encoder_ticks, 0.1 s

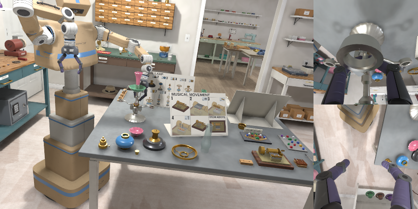R joints 142 42 -121 129 -72 32 142, 303 -283 390, 0 0 -100, 86 50 0, 77, tips 0 -47 146, 0 47 147. L joints 77 26 -98 57 -54 17 -43, 497 183 142, 6 -45 -89, 98 20 -3, 7, tips 0 11 145, 0 -12 146. Torso joints 588. Base. Camera 1364 -1264 766, -41 84 -36, 87 48 10
3658,2526,675,3516,1234,2410,3663,77,0,-47,146,0,47,147,2924,2339,930,2699,1436,2246,1555,7,0,11,145,0,-12,146,588,0,0,2048

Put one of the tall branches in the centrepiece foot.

3658,2526,675,3516,1234,2410,3663,78,0,-47,146,0,47,147,2923,2329,928,2688,1437,2248,1555,0,0,-14,131,0,24,123,588,0,0,2048
